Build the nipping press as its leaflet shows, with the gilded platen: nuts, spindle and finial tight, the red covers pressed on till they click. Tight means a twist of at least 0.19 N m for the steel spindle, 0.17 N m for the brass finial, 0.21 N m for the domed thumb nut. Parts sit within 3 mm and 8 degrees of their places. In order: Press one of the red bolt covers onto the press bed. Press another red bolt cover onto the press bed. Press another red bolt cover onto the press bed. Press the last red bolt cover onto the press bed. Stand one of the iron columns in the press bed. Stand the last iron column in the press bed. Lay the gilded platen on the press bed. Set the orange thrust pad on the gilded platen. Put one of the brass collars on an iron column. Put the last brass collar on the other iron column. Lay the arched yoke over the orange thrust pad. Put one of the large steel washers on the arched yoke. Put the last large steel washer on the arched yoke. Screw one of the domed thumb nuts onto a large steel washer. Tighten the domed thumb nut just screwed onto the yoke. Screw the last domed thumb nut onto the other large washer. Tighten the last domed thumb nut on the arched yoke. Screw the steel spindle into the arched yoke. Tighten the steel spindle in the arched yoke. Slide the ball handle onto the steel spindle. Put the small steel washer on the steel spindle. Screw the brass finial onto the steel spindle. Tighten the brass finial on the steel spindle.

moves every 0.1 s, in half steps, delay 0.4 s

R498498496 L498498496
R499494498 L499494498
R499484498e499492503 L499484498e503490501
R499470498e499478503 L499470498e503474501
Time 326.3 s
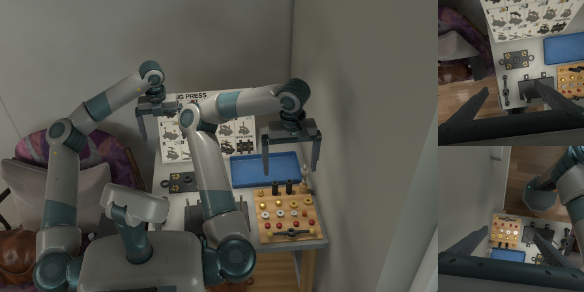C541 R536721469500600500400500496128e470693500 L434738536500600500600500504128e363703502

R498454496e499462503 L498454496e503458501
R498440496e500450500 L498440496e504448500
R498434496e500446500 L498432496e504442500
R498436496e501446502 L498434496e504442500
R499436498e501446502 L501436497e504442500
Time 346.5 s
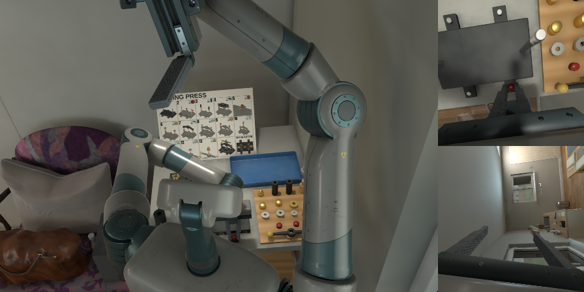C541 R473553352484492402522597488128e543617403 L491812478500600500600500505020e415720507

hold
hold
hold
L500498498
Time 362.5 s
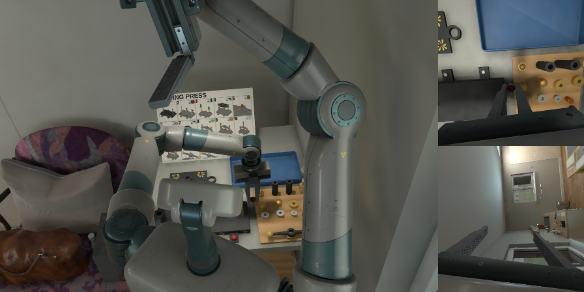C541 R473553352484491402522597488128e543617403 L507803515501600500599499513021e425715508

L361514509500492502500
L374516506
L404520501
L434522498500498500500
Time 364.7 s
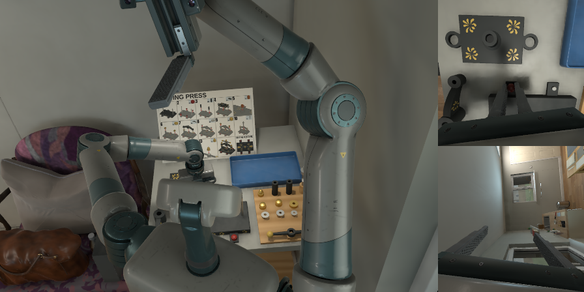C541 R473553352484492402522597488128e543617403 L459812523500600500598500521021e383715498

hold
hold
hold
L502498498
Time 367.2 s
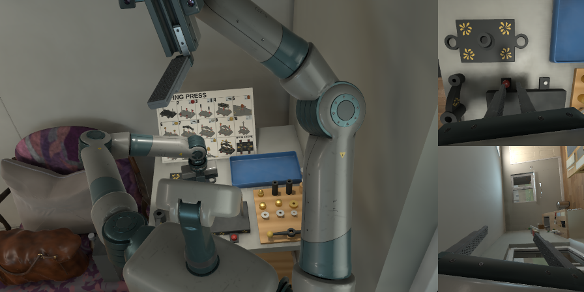C541 R473553352484491402522597488128e543617403 L464805522501600501599499515030e385713499

L635482453505548497500
L635486453505548495500
L635488455505548495500
L635492455505548497500
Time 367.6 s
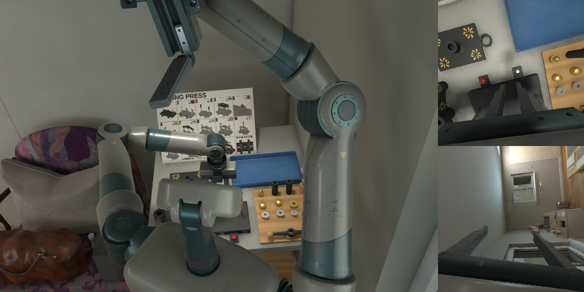C541 R473553352484491402522597488128e543617403 L486799515503600502599498487030e403711505

L637494453507548496500e630498505
L637498453507548496500
L637500453507548496500
L635504455507546496500
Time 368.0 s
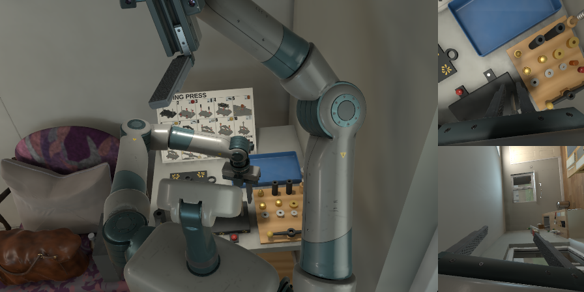C541 R473553352485492402522597488128e543617403 L505798509505600503593496464030e417712508

L635506455507546496500
L635510455507548496500
L635514453508548498500
L628520457508540498500
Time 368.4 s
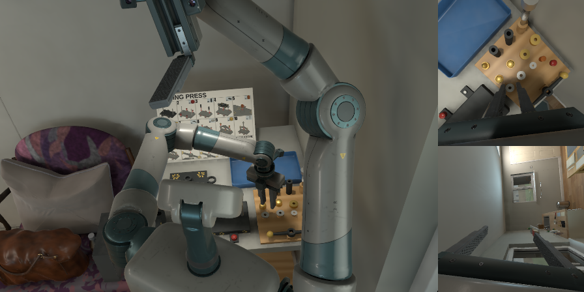C541 R473553352484492402522597488128e543617403 L527798502507600505580497441030e437712508

L614526460508530498500
L589530470505518497500
L559532479
L532526487502504498500
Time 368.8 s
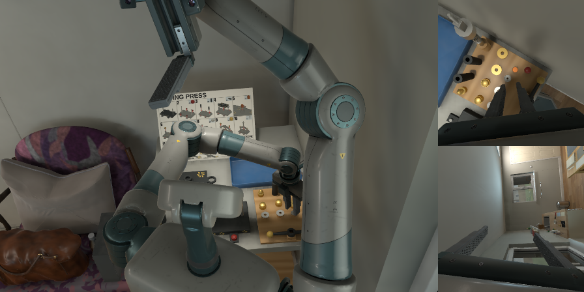C541 R473553352485492402522597488128e542617403 L551800494510599506560499420030e462714503

hold
hold
hold
hold
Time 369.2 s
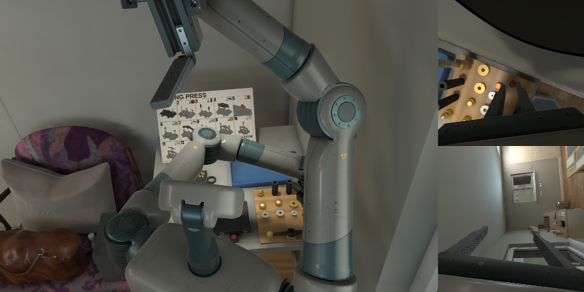C541 R474553352485492402521597488128e542617403 L563805490511599507554500416030e473718498

L500500498
L500506498
L500512498
L499520496
L499522496
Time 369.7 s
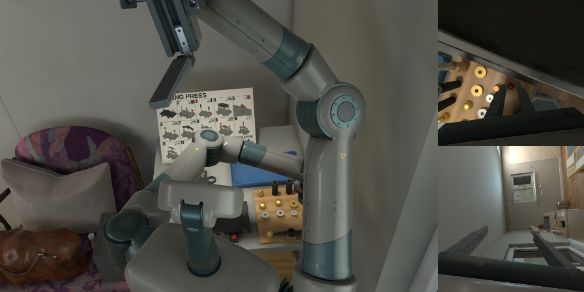C541 R473553352484492402522597488128e542617403 L563806490512599508553500415030e474719498

L499522496
L500516498
hold
hold
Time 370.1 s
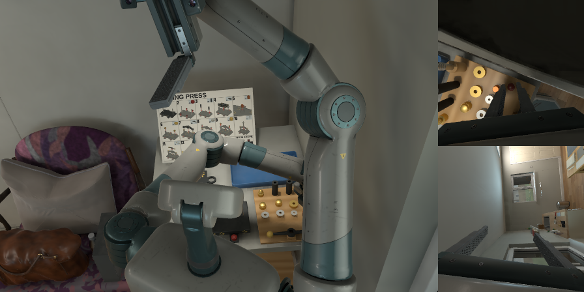C541 R473553352484491402522597488128e542617403 L563808490512599508553500416030e474720498

hold
hold
hold
hold
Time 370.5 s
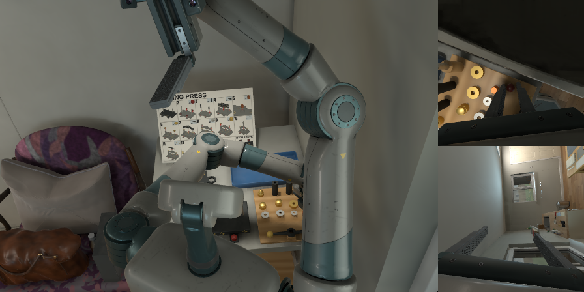C541 R474553352484491402522597488128e542617403 L563811490512599508553500416030e474722497

L498500498
hold
hold
hold
L500498498500500500470
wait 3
L498496498
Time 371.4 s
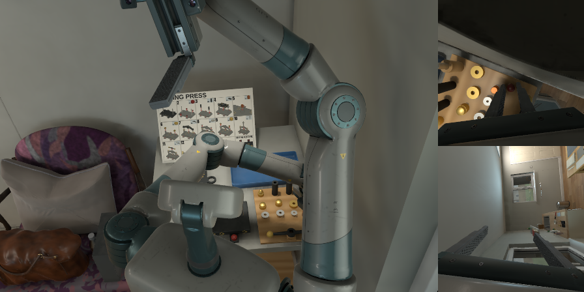C541 R473553352484491402522597488128e542617403 L563811490512599508554500416028e474722498

L494480501500498500500
L483462506500492500500
L455446518498480500500
L424444534498464502500
L396452546498452502500
L377466554498446502500
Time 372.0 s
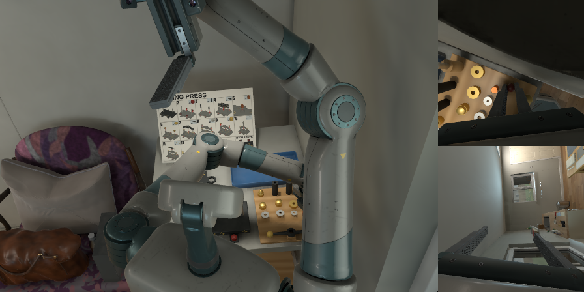C541 R474553352484491402522597488128e542617403 L562810491512599508554500416020e473721498

L368478559498444502500
L364488559498444502500
L364496559498444502500e384488522
L366500559498442502500
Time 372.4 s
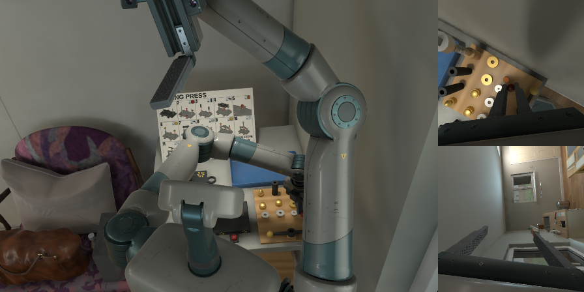C541 R474553352484491402521597488128e542617403 L553803495510599509566500425020e465716502

L366506559500442502500
L366510559502442500500
L364514559502442500500
L366518559502444500500
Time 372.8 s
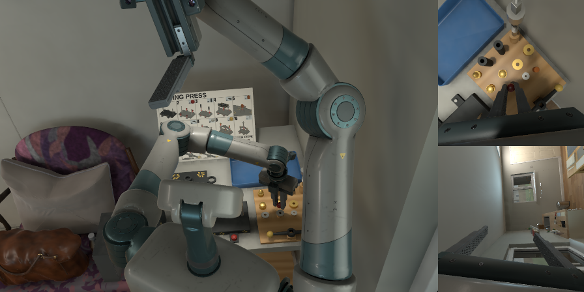C541 R473553352484491402522597488128e542617403 L532801505507599511586500449020e446714507

L375522555502452502500
L392526547502462502500
L419528533502476502500
L446526523
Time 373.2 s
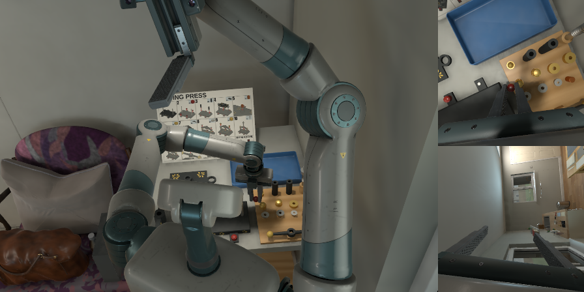C541 R473553352484491402522597488128e543617403 L511802515503599513598500479020e426714508

L470518511
L486510503
hold
hold
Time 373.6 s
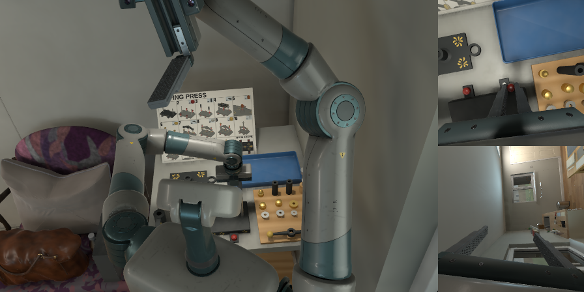C541 R473553352484491402522597488128e543617403 L491807523500599514600500503020e410716506

hold
hold
hold
hold
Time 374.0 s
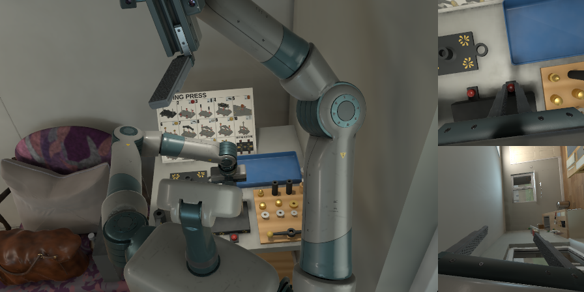C541 R473553352484491402522597488128e543617403 L489809525499599514600500504020e409717506

L503496497
hold
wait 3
L499502496500498500500
L499506496
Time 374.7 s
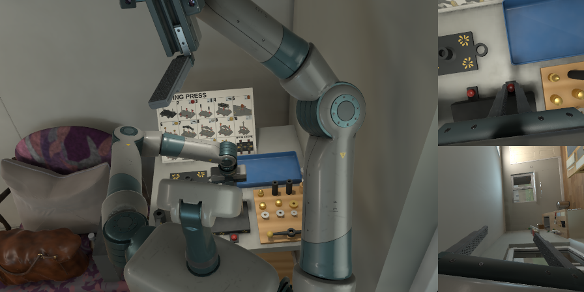C541 R473553352484491402522597488128e543617403 L489809525499599514600500504020e409717506

L499512496
L501514496
L501514496
L502514498
L500512498
L500512498
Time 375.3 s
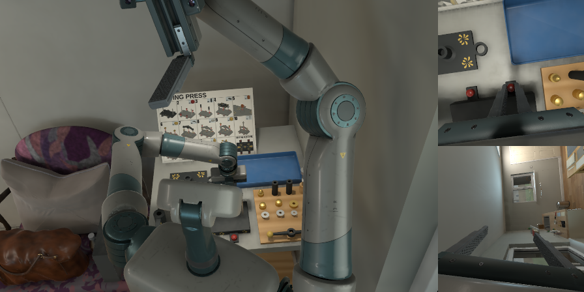C541 R473553352484491402522597488128e543617403 L489810524499599514600500505020e409717506

hold
hold
L500506498
L500502498
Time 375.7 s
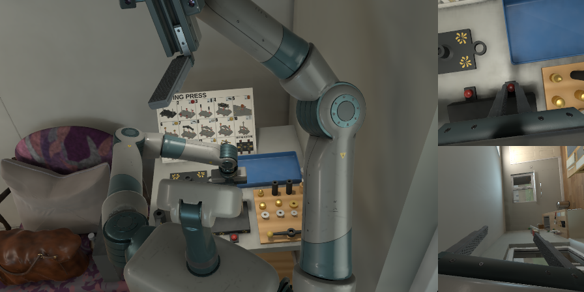C541 R473553352484492402522597488128e543617403 L489812524499599514600500505020e409718506

L500500498
hold
hold
hold
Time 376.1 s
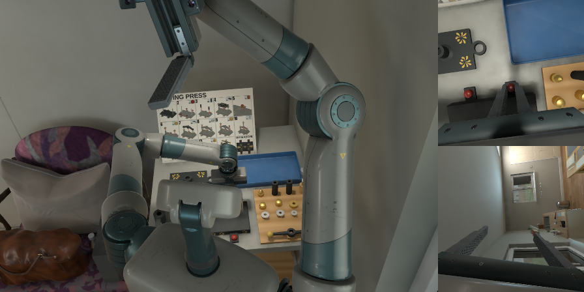C541 R473553352484492402522597488128e543617403 L489812524499599514600500505020e409719506

L502498498
hold
hold
hold
hold
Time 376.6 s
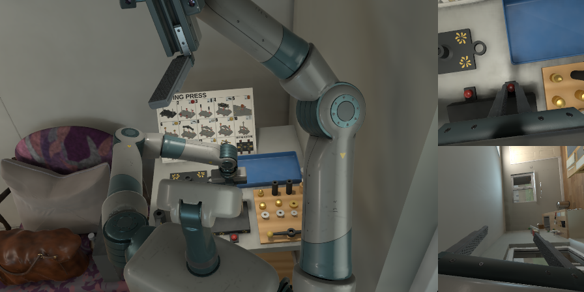C541 R473553352484491402522597488128e543617403 L489812524499599514600500505020e409719506

L500498498500500500510
hold
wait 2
L499498496498500500500
L499498496492500500500
